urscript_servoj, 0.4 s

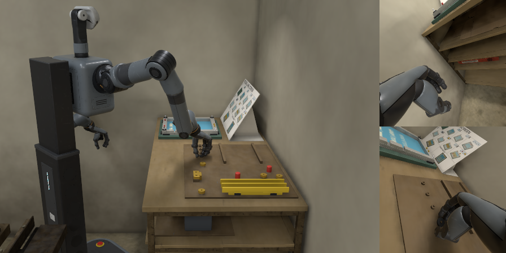R joints 3 114 -61 122 -20 -17 128, 397 -428 909, 0 1 -100, 99 -13 0, 25, tips 17 26 124, 25 67 125, 6 67 125, -13 40 66. L joints 21 85 -101 125 -37 -50 124, 290 261 788, 1 0 -100, -100 0 -1, 30, tips 17 -24 124, 26 -70 125, 6 -70 125, -13 -41 66. Torso joints 735. Base. Camera -865 -1546 1597, 69 65 -31, 69 -72 1
servoj([0.0464, 1.9913, -1.0588, 2.1224, -0.3428, -0.3025, 2.2327]) # right
rq_move(189) # right
set_thumb([0.017, 0.026, 0.124]) # right
set_index([0.025, 0.067, 0.125]) # right
set_middle([0.006, 0.067, 0.125]) # right
set_ring([-0.013, 0.040, 0.066]) # right
servoj([0.3714, 1.4822, -1.7612, 2.1769, -0.6514, -0.8702, 2.1691]) # left
rq_move(176) # left
set_thumb([0.017, -0.024, 0.124]) # left
set_index([0.026, -0.070, 0.125]) # left
set_middle([0.006, -0.070, 0.125]) # left
set_ring([-0.013, -0.041, 0.066]) # left
set_torso([0.735])
set_base([0.000, 0.000, 0.0000])

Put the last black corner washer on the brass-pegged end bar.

servoj([0.0407, 1.9710, -1.0566, 2.1178, -0.3250, -0.3215, 2.1990]) # right
rq_move(213) # right
set_thumb([0.017, 0.031, 0.123]) # right
set_index([0.025, 0.060, 0.125]) # right
set_middle([0.006, 0.062, 0.125]) # right
servoj([0.3718, 1.4815, -1.7614, 2.1776, -0.6497, -0.8718, 2.1672]) # left
rq_move(175) # left
set_middle([0.006, -0.070, 0.124]) # left
set_base([0.000, 0.000, -0.0001])
